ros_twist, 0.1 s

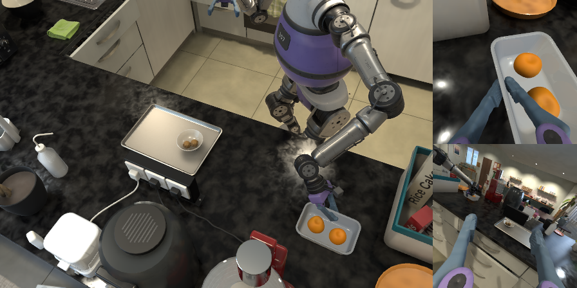R 394 -107 292, 37 92 -7, 92 -36 12, 100. L 311 780 39, -27 63 -73, 76 61 24, 2. Camera 735 1185 1232, -10 -57 -81, -95 30 -10

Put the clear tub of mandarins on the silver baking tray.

right_twist: {linear: {x: 0.000, y: 0.000, z: 0.000}, angular: {x: 0.00, y: 0.00, z: 0.00}}
right_gripper: {position: 0.100}
left_twist: {linear: {x: 0.002, y: -0.004, z: 0.021}, angular: {x: 0.00, y: 0.00, z: 0.00}}
left_gripper: {position: 0.000}
